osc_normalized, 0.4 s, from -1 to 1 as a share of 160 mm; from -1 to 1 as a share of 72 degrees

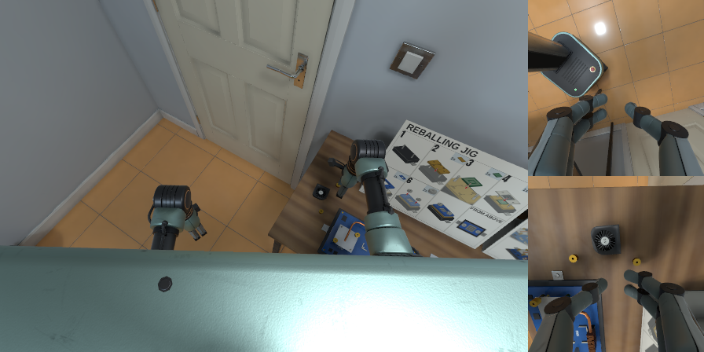R 457 -262 82, -1 0 -100, 88 -47 0, 22, tips 0 -20 145, 12 19 146, -12 19 147. L 307 231 82, -3 3 -100, 77 64 -1, 24, tips 0 21 145, 12 -20 147, -12 -20 146. Base. Camera 114 1 872, 43 1 -90, 3 -100 0

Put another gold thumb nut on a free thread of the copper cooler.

[0.224, -0.038, -0.142, 0.000, 0.003, 0.318, 0.64, 0.000, 0.000, 0.000, 0.000, 0.000, 0.000, 0.000, 0.000, 0.000, 0.000, 0.000, 0.000, 0.000, 0.000, 0.000, 0.62, 0.000, 0.000, 0.000, 0.000, 0.000, 0.000, 0.000, 0.000, 0.000, 0.000, 0.000, 0.000]
